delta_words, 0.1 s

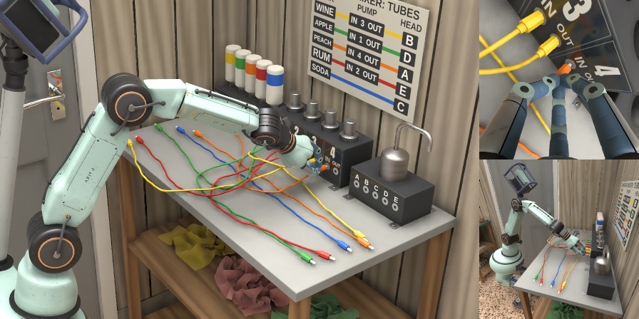R 215 916 1651, 57 68 46, 79 -30 -53, 0, tips 0 -6 148, 5 4 148, -7 3 150. Base. Camera 975, 1 48 88, 100 -1 0

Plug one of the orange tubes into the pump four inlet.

R right 9 away 7 tipnear 2 tipright 2 open 4t500514493i485490490m518490489 B500500500
